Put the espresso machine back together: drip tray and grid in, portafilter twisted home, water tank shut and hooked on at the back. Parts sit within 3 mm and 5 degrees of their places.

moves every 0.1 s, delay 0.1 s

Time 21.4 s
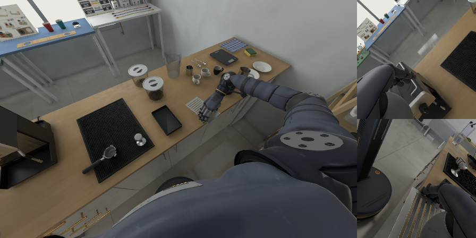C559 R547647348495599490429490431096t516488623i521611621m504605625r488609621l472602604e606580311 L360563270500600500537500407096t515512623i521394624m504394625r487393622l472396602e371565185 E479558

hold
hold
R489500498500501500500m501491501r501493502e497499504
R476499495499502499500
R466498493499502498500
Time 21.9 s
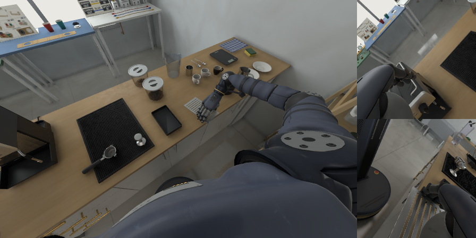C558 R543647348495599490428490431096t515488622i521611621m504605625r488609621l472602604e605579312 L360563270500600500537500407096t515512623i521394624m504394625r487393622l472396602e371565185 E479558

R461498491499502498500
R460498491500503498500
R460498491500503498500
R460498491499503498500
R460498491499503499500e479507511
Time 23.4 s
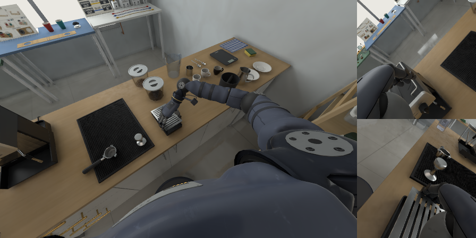C558 R490649336505599485419495441096t515488622i521611621m504605625r487609621l472602604e575592325 L360563270500600500537500407096t515512623i521394624m504394625r487393622l472396602e371565185 E479558

hold
hold
R500501499500501500500
R500503499499501499500
R500503500
R500502500499500500500
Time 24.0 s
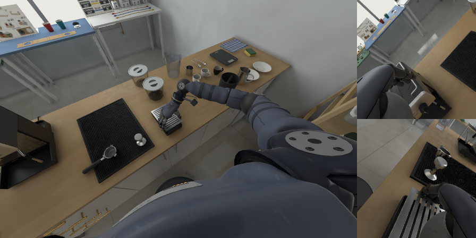C558 R490649336505599484419495442096t515488622i521611621m504605625r487609621l472602604e574592325 L360563270500600500537500407096t515512623i521394624m504394625r487393622l472396602e371565185 E479558

R500502500499500500500t497508501i501488504r501493502
R500502500499500499500
hold
hold
hold
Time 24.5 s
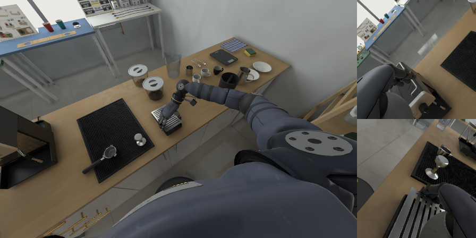C558 R490651336506598483419495442096t516487622i521610621m504605625r488609621l472602604e573593325 L360563270500600500537500407096t515512623i521394624m504394625r487393622l472396602e371565185 E479558

R500500500t498504501i500494502m500496501r500497501
Rt499500500i500500501m500500501r500500501
Rt500499499i500502499m500502500r500502499l500501499
Rt500498499i500502498m500502499r500503498l500502499
Rt500497498i500504497m500503498r500503497l500504498
Rt500494497i500508494m500507495r500509494l499511492
Rt499490494i500506496m500513491l500510493
Rt499492496i500502498m500510493r500506496
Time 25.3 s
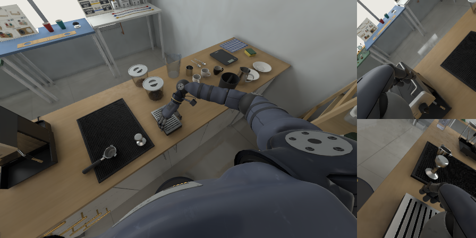C558 R490651336506598483419495442096t516482620i521616618m504610623r488614618l472605602e573593325 L360563270500600500537500407096t515512623i521394624m504394625r487393622l472396602e371565185 E479558

Rt497496498m500506497
Rt500499499m500501500l500504496
R499497502501500501500l499504496
R496493506502500502500
R492493511505501503500
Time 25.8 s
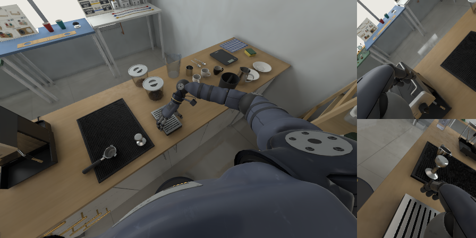C558 R490651336506598483419495442096t514475616i521618616m504620617r488620614l473612597e573593325 L360563270500600500537500407096t515512623i521394624m504394625r487393622l472396602e371565185 E479558

R488496516507501504500
R488497517508500505500
R489498515507500505500e496497503
R492499511505501504500
hold
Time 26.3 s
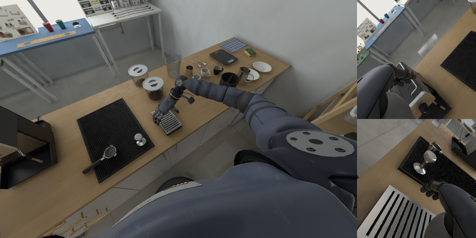C558 R484648344498600495419495442096t515475615i521618616m504620617r488620614l472613596e571592326 L360563270500600500537500407096t515512623i521394624m504394625r487393622l472396602e371565185 E479558

hold
hold
Rl499503497
R500501500
R500507500500499500500
R500514500
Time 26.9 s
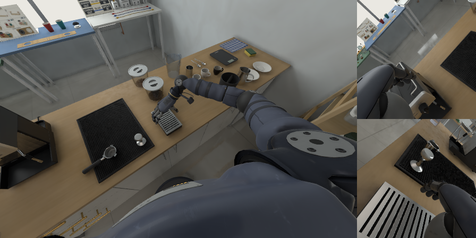C558 R483648346496600497418495443096t515475615i521618616m504620617r488620614l472613596e571591326 L360563270500600500537500407096t515512623i521394624m504394625r487393622l472396602e371565185 E479558

R500517499501499500500
R500515499
R500513500
R500512500
R500507500
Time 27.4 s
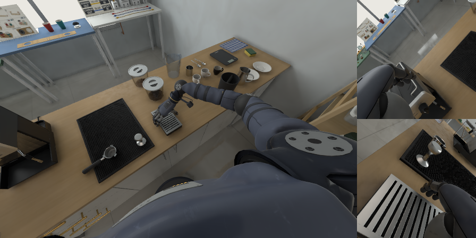C558 R483656346496600497419495441096t515475615i521618616m504620617r488620614l472613596e569595325 L360563270500600500537500407096t515512623i521394624m504394625r487393622l472396602e371565185 E479558

hold
hold
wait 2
Rt500504503i500497503m500495504r500494504l500489508
Rt500505503
Ri500496503m500494503r500494504l500491506
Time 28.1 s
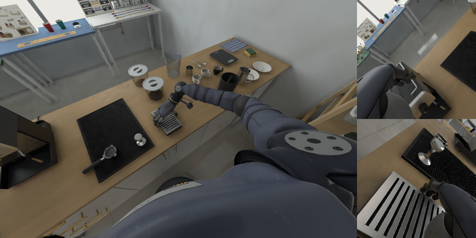C558 R483658346496600498419495441096t515476616i521618616m504619618r488619615l472610598e568595324 L360563270500600500537500407096t515512623i521394624m504394625r487393622l472396602e371565185 E479558

Rt500503502i500494504m500494504r500494503l500496502
Rt500502501i500494503m500494503r500494503l500496502
R501501500t500502501i500493504m500495503r500494503l500497501
Rt500505503i500498501m500494502r500495502l500501500
Rm500495501r500495501l500502499
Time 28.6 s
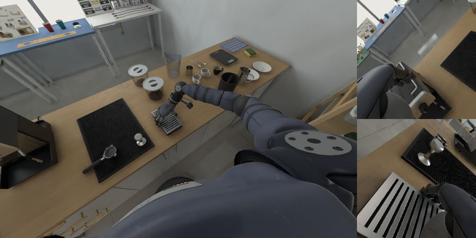C558 R483657346495600498419495441096t515481619i521611621m504609624r488609621l472600604e568595325 L360563270500600500537500407096t515512623i521394624m504394625r487393622l472396602e371565185 E479558

Rt500502501i500498501m500499500r499500500
Rt501512503i499491503m500498500
Rt501520505i499486505m500496501r500499500l500499500
Rt500524505i499483506m500493501r501496501
Rt499520504m500491501r501495501
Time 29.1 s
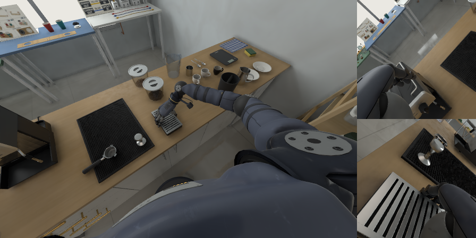C558 R483657346496600498419495441096t516485621i521612622m504609625r487609621l473601604e568595325 L360563270500600500537500407096t515512623i521394624m504394625r487393622l472396602e371565185 E479558

Rt499518504i500482506
R500498500i500483505
R500490500i500482505
R500481500
R500477500500501500500
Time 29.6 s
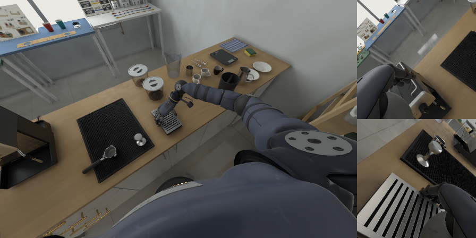C559 R483654346496600497419495441096t516485621i521610622m504608625r488608621l473601604e569595325 L360563270500600500537500407096t515512623i521394624m504394625r487393622l472396602e371565185 E479558

R500478499t497519503
R500480499
R500486500
hold
Rt496516502i500483506m500488502
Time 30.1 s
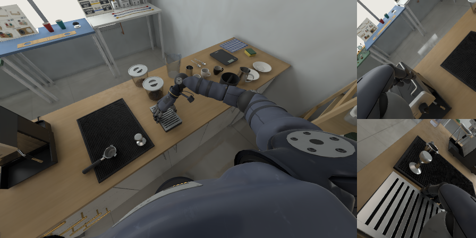C558 R483645346496600497419495442096t516487622i521612621m504610624r488610620l473601603e571591326 L360563270500600500537500407096t515512623i521394624m504394625r487393622l472396602e371565185 E479558

hold
Rt495515502i500480506r501493502
E506499
E523496
Rt495514502i500482506m501488502 E549493
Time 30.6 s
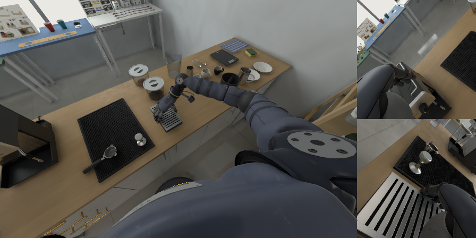C558 R485645346496600497418495443096t515487622i521612621m504610624r488610620l473601603e572591325 L360563272500600500536500407096t515512623i521394624m504394625r487393622l472396602e371565187 E479557

E578489
Ri500481506 E606485
R500499500 E630481
E649479
E660477
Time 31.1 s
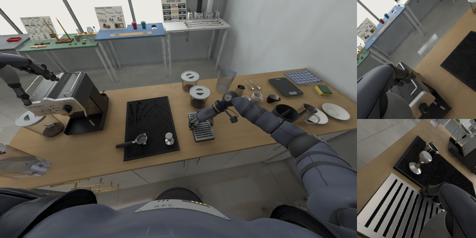C554 R542647338495600499401495490096t514486622i522612621m504609625r488610620l473601603e609593278 L398565334500600500486500401096t515512623i521394624m504394625r487393622l472396602e365566255 E508553

E665476
Rt498514502i499481506r500492502 E662477
E652478
E635481
E612484
